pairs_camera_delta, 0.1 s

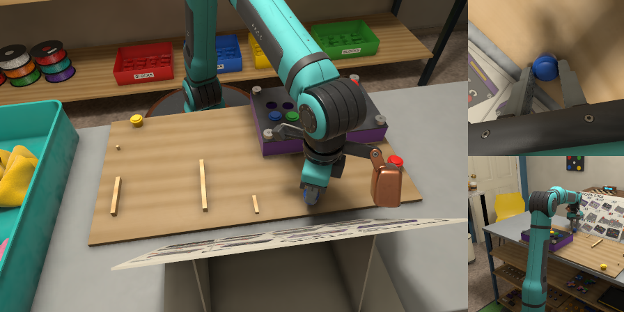R 166 73 669, 6 65 75, 34 -72 60, 30. Camera 610, -6 -66 -75

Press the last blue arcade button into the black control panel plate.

position x=+0 y=+0 z=+1 grip=-19
